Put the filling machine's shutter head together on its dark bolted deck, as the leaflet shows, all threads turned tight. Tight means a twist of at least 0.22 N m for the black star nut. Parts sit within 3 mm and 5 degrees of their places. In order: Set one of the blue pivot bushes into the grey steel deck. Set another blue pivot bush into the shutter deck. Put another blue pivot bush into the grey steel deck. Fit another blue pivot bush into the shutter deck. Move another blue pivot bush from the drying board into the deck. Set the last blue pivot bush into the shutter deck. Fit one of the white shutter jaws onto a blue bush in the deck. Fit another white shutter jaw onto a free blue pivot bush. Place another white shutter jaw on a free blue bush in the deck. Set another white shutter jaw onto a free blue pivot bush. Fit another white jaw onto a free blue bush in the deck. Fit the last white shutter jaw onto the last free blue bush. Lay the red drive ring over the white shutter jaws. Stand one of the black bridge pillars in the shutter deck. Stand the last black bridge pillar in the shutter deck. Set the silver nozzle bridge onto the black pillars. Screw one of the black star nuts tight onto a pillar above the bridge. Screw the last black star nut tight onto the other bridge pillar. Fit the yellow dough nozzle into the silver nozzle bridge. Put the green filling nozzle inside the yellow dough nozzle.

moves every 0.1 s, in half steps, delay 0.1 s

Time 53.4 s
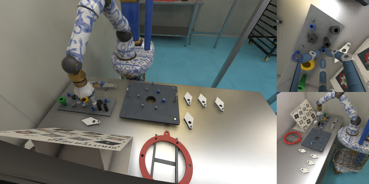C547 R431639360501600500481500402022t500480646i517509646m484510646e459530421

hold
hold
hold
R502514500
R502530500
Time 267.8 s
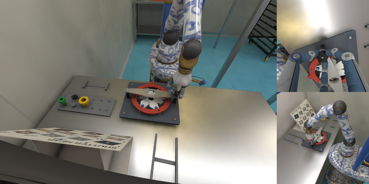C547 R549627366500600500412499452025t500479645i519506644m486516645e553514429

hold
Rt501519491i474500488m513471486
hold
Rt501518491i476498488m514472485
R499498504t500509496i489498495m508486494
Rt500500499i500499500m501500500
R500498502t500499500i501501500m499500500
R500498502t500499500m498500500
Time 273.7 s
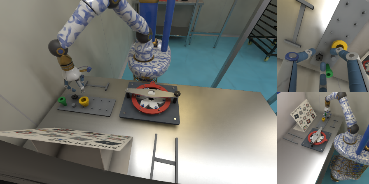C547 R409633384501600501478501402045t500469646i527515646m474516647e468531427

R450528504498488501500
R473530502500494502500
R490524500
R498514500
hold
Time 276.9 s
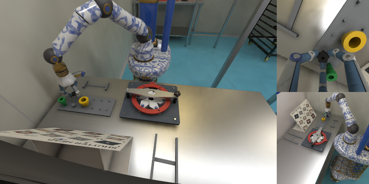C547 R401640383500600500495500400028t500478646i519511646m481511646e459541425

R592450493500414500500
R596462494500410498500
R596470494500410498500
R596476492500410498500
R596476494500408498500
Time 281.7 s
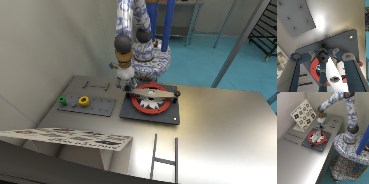C547 R482627377499600498592502540026t500480645i519510645m481511646e492514442

R500500502500618498500
R500500502500618498500
R500500502500618498500
R500500500502618499500
R500500500500618498500
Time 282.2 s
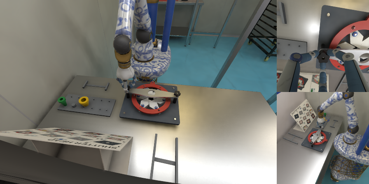C547 R482627377499600500579500439026t500480645i519510646m481511646e495514440

R502500500500618500500
R502500500500618500500i475488487
R500500500500618500500
R500500500500618500500
R500500500500618500500
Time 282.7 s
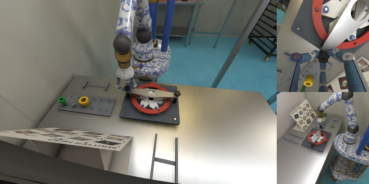C547 R482627377500600500484500401026t500480645i520510646m482511646e499514439

R500500500500618500500i475489486m524484485
R500500498500620500500
R500500498500620500500
R498500500500618500500
R498500500500618500500
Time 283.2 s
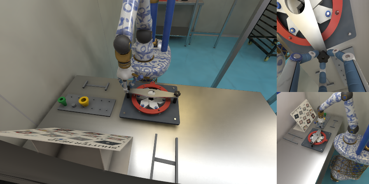C547 R482627377500600500405500468026t500480645i519510646m481510646e502514438

R498500500502618500500
R498500500500618500500
R498500500500618500500
R498500500500618500500
R498500500502618500500
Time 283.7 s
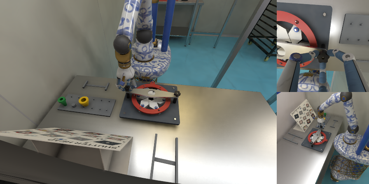C547 R482627377500600500426500567026t500480645i519510646m481510646e506514437

R498500501500618500500
R498500501500610502500
R498500501500572500500
R498500501502528500500
Ri476489486m525486484
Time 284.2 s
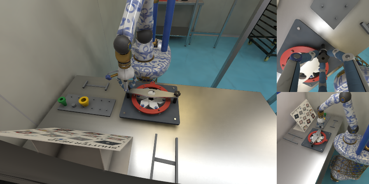C547 R482627377500600500502500600026t500480645i519510646m481510646e509514436

hold
Rt500514493i481492490m520489489
R500500502500498500500t500505498i493497497m507496497
Rt500499500i501500500m499500500
R500500502500496500500t500499500i501501500m499500500
R498500501500496500500t500499500i501501500m499500500
R498500501500494500500t500499500i502501500m499501500
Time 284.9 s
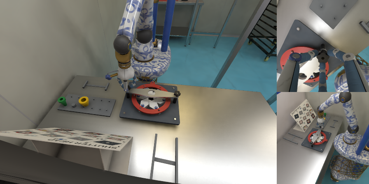C547 R482626377500600500502500600030t500477646i520511646m479511646e509514436

R500498500500490500500t500495500i505503500m495503500
R500498500500476500500t500491500i506504500m493505500
R500498500500458500500i505503500m495504500
R500500500500428500500t500496500
R500500500500400500500
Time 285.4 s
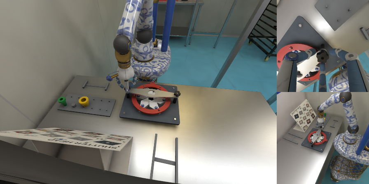C547 R482626377500600500483500599045t500469646i526515646m473515646e509514436

R500498500500384500500
R500498500500380500500
R500500500500380500500i501501500
R500500500500382498500
R500500500500382498500
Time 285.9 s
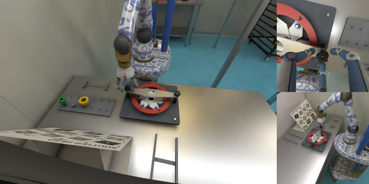C547 R482626377499600500408499539048t500468646i527516646m472516646e505514437

R500500500500380500500
R500500500500380500500
R500498500500382500500
R500498500500382498500
R500500500500380498500
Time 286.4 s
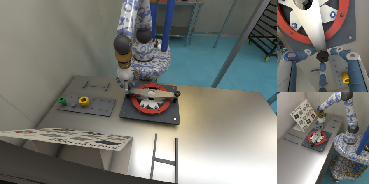C547 R482626377499600500422499437048t500468646i528516646m472516646e502514438

R500500500500380500500
R500500500500382500500
R500500500500382500500
R500500500500382500500
R500500500500380500500
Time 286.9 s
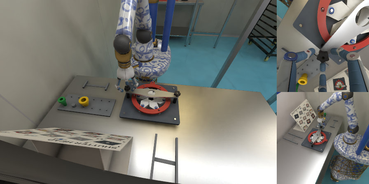C547 R482626377499600500519500402048t500468646i528516646m472516646e499514439

R500498500500380500500
R500500500500382500500
R500500500500382500500
R500500500500380500500
R500498500500380500500
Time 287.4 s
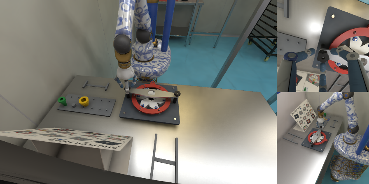C547 R482626377499600500596501471048t500468646i528516646m472516646e495514440

R500498500500382500500
R500500500500382500500e476502507
R500500502500380500500
R500500502500388500500
R500500500500430500500
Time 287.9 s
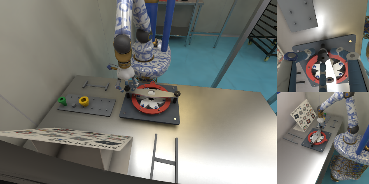C547 R482626377499600500571501571048t500468646i528516646m472516646e490514441

R500500500500474500500
hold
hold
Rt500501500i498499500m502499500
Rt500507500i494496500m507496500
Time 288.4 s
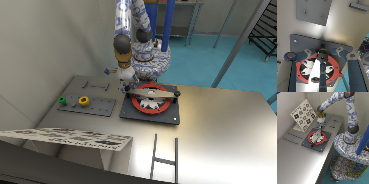C547 R482626377499600500545500589048t500468646i528516646m472516646e489515442

R500498500500502500500t500510500i491494500m510494500
R500498500500504500500t500510501i490494500m510494500
R500500500500506500500t500509501i494497500m505498500
R500500500500510500500t500498500i499500500m500500499
R500500500500522498500t500507496i491495495m511493494
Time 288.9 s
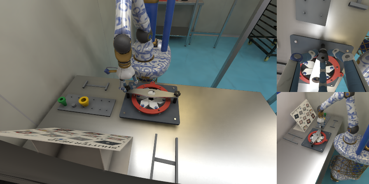C547 R482626377499600500548501588029t500478648i519511647m480512647e489514442

R500502500500540498500t500516492i481489489m521487488
R500500500500574500500i480490490
R500500500500602500500t500514494i482491491m518487490
R500500500500616500500t500515493i481491490m519486489
R498500500502620500500t500517492i478489488m521484487
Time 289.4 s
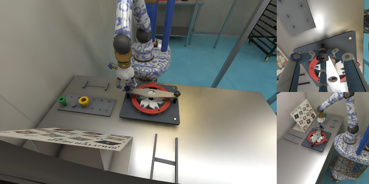C547 R482626377500600500590500544026t500478646i518509646m482512646e491514441

R498500500502620500500t500519491i476488486m524483485
R500500500500620500500t500520490i475487485m525482484
R498500500500620500500
R498500500500620500500
R498500500502620500500
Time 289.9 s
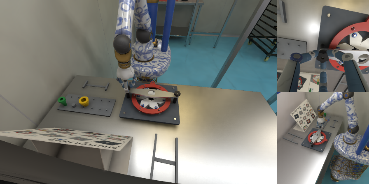C547 R482626377500600500581500441026t500479646i518509646m482512646e495514440

R498500500500620500500i474488485m524481484
R498500500500620500500
R498500500500620500500
R498500500502620500500
R498500501500620500500
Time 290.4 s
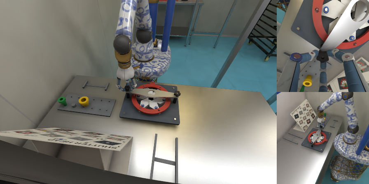C547 R482626377500600500485500401026t500479646i518509646m482512646e499514439

R498500501500620500500i474489485m523480484
R498500501500620500500
R500500502500618500500
R500500502500618500500
R500500502500620500500
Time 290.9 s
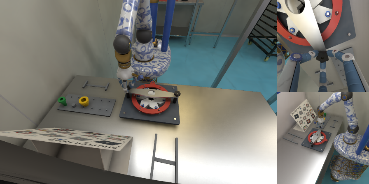C547 R482626377500600500406500467026t500479646i518510646m482511646e502514438

R500500502502620500500
R500500502500620500500
R500500502500620500500
R500500502500620500500
R500500502502620500500
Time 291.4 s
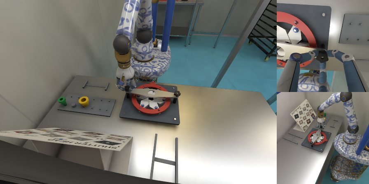C547 R482626377500600500427500568026t500478646i517510646m481510646e506514437

R500500500500620500500
R502500500500612500500
R502500500500570500500
R500500500502526500500
hold
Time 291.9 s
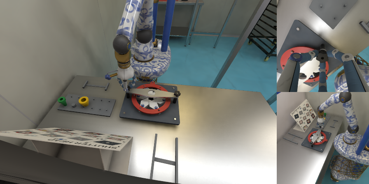C547 R482626377500600500504500600026t500478646i517510646m481510646e509514436

R500500500500500502500t500518491i479490488m522483486
Rt500514494i484492492m517485490
hold
Rt500511495i487494494m514489493
Rt500504498i495498498m505496498
R500500498500498500500t500499500i500501500m500501500
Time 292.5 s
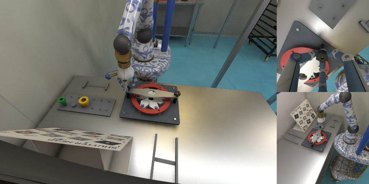C547 R482626377500600500504500600027t500478646i517510646m480510647e509514436

Ri501501500m499501500
R500502500500496500500t500499500i501501500m499500500
R502502500500494500500t500498500i501501500m498500500
R500500500500490500500t500494500i506503500m495503500
R500500500500478500500t500491500i509505500m493504499
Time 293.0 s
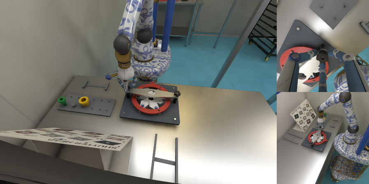C547 R482627377500600500500500600033t500475646i520512646m478512647e509514435

R500500500500460500500t500494500i508504500m495504499
R500500500500428500500t500498500i504502500
R500498500500398500500m499501500
R500498500500384500500
R500500500500380500500
